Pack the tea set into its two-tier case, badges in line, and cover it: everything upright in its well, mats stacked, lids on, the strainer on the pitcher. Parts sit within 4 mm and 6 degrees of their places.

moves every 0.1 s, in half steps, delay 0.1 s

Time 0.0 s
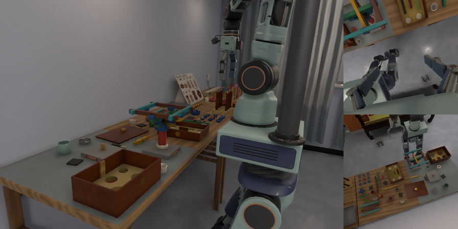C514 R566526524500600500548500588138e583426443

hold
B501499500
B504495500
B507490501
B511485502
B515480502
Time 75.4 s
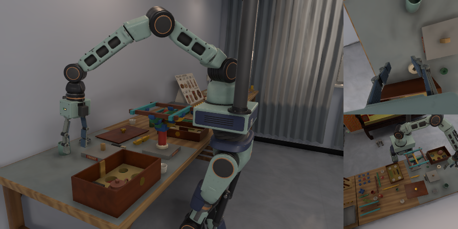C514 R409588470492600501546503589075e490474479

R437512583505502504500
R437512583
R437512583503502504500
R439510584505502504500
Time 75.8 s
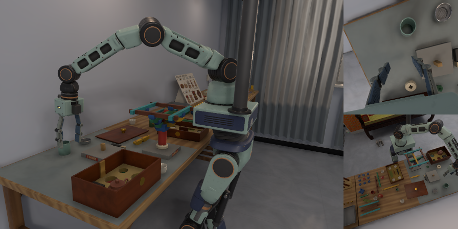C514 R393591491490599504547502588075e481483489

R440510577505502503500
R446510569505502503500
R455510560
R466506546
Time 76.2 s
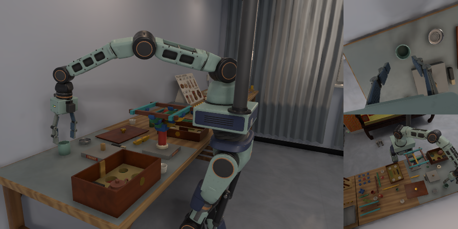C514 R384593504489599507548500588075e475495498

R476506531501500503500
R486504515
hold
hold
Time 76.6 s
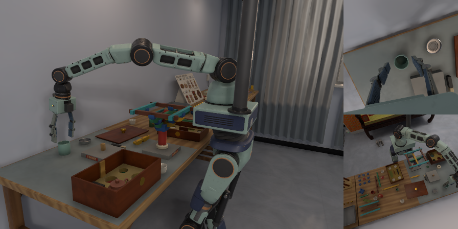C514 R380594508488599507548500588075e473499502

hold
R503514499
R503528499
R503538499
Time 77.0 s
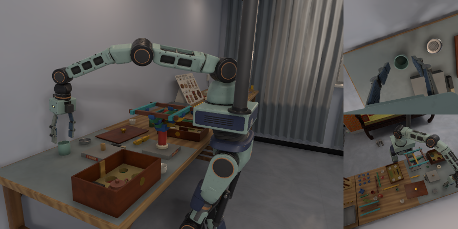C514 R381598508488599507548500588075e473500502

R503538499
R503532499
R501524498
R500512500
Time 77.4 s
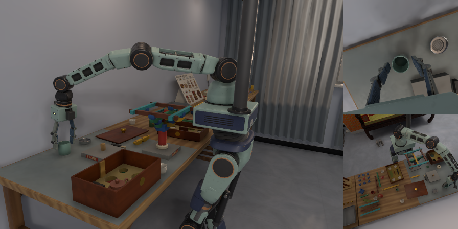C514 R381604508488599507548500588075e472504502

hold
hold
R500500500500500500460
R500500500500500500460
R500500500500500500460
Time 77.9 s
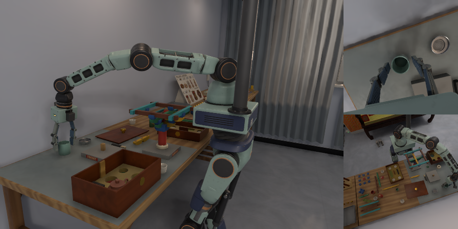C514 R381604508488599507548500588073e472504502

R500500500500500500460
R500500500500500500460
R500500500500500500490
R500500500500500500490
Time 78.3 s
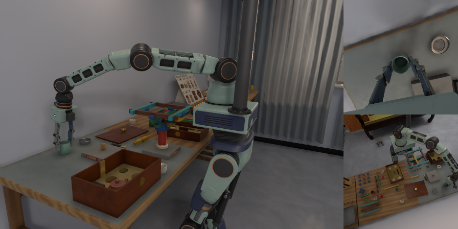C514 R381604508488599507548500588053e472504502

R500500500500500500490
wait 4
R503480499
R508460493
R524450474e519440465
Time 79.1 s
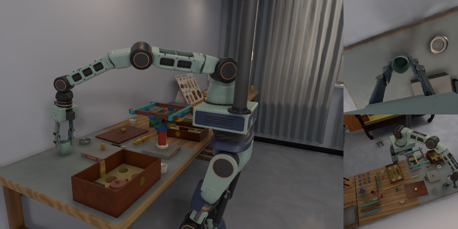C514 R382600507487599507548500588053e473500501

R543454457e531424451
R561456443503498499500
R573460433
R576466431501498498500
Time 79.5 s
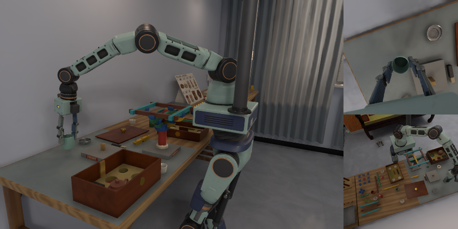C514 R396590494487599507547500588053e482482489

R578470431
R583472431499498497500
R584472434
R584476438501498498500
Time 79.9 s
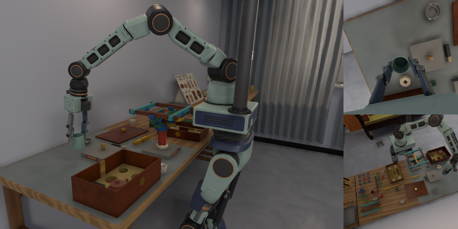C514 R414584479487599507546500589053e494467480

R585480439501498498500
R590482439500498500500
R593484443500498500500e568458471
R594486448501498498500e567462473
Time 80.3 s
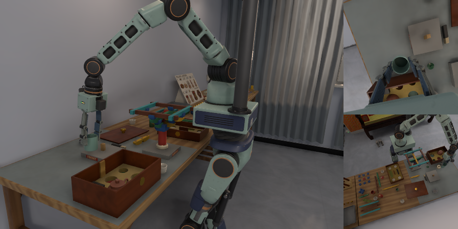C514 R434580467486599507544500590053e508457473

R596488449499498497500e564466478
R597492452499498497500
R600496455501498498500
R596502458501498498500
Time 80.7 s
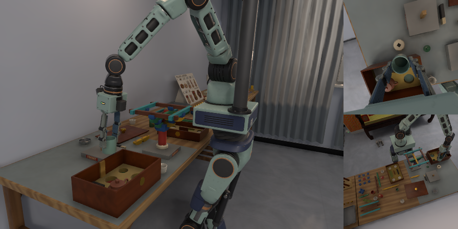C514 R452579458487599506543500590053e523449469

R598510459501498498500
R594524462501498498500
R583534467
R555548478498498499500
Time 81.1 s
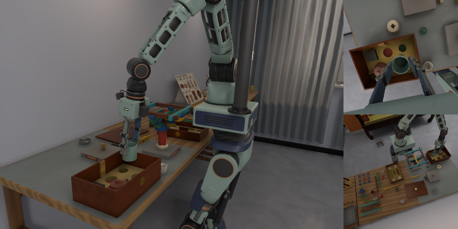C514 R472583449487599507542499591053e534447466

R529556490
R512552497
R503540499
R500520500
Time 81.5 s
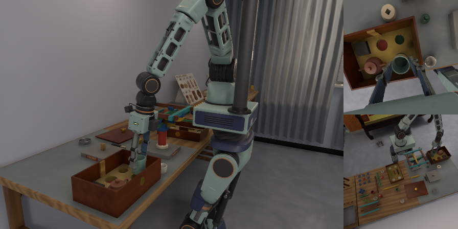C514 R476594448487599506541500591053e530452461

hold
hold
hold
R500508500
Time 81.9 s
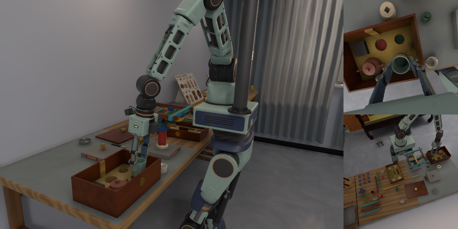C514 R476595448487599506541500591053e530452461

R498516499
R498518499
R498514499
R500512500
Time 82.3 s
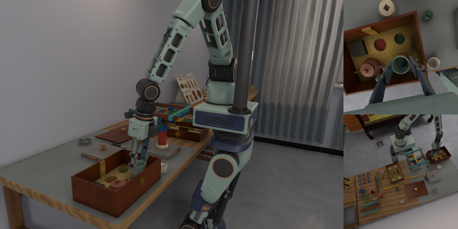C514 R476599448487599506541500591053e528454460

R500516500
R500518500
R500516500
R500510500
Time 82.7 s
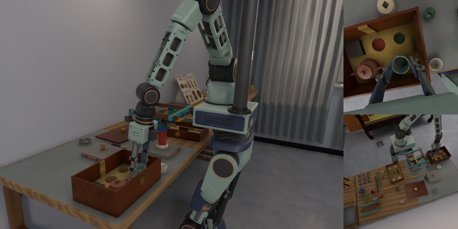C514 R476602448487599506541500591053e526457458

hold
hold
hold
R502500501501500498510
R502500501501500498509
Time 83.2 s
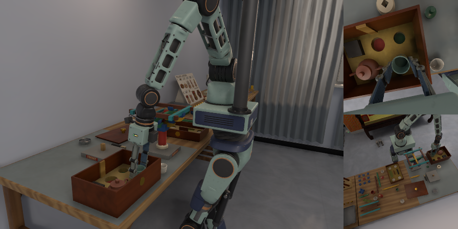C514 R476603448488599506541500591057e526457458

hold
hold
R500488500
R498466499
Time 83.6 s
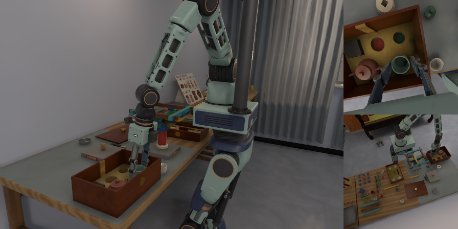C514 R476602448488599506541499591062e526456459

R496446500
R491438505
R473444514
R447460527498502499500
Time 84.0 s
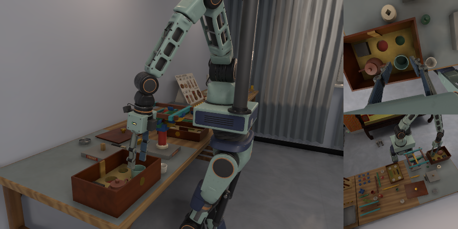C514 R472589450488599506541500591062e530450464

R423474540499502497503
R409486549500502496500
R407494553499502497505e440518522
R406498556499502497500e439522524
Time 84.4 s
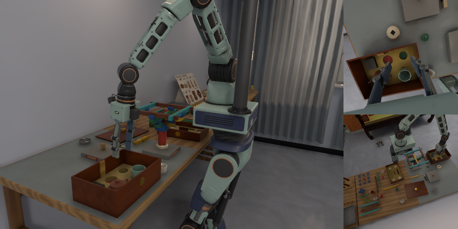C514 R455586459490599505543499590067e519451470

R406500561499502497503e435526528
R409504562498502499500e436528531
R411506568498502499503e436532535
R416510570498502499500e438534536
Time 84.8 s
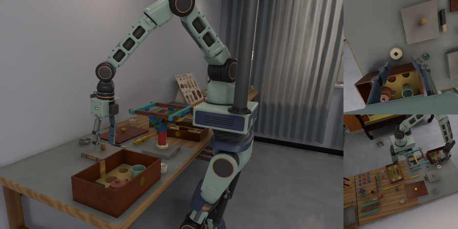C514 R435586473493600504544499590074e505457477

R418510576499502497503e438538541
R424512578497502496500e440540544
R428512583496502498503
R431514586498502499500
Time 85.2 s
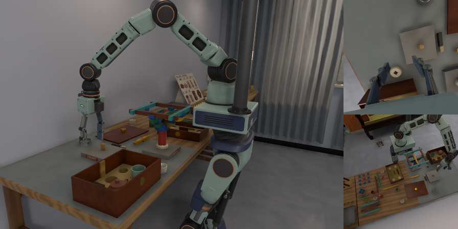C514 R418589490496600503545499589080e492466486

R436516589498502499500
R442516592498502499500
R447516594498502499500
R451518596499502497500
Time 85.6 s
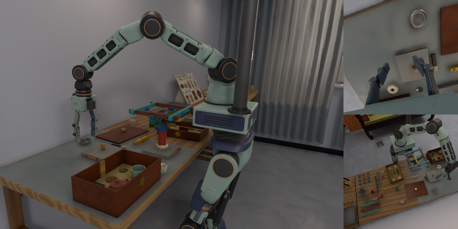C514 R404593512498600502547500588080e481476499

R452520599499502497503
R454522598
R461522592500502500500
R467522582498502499500
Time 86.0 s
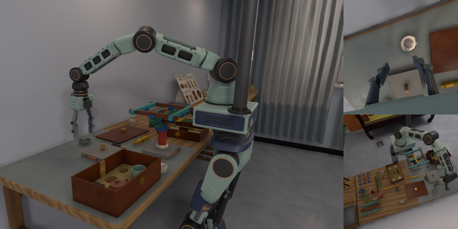C514 R396597531500600501548499588080e474490514

R474522563498502499503
R481522544500502500503
R489514523
R496506509
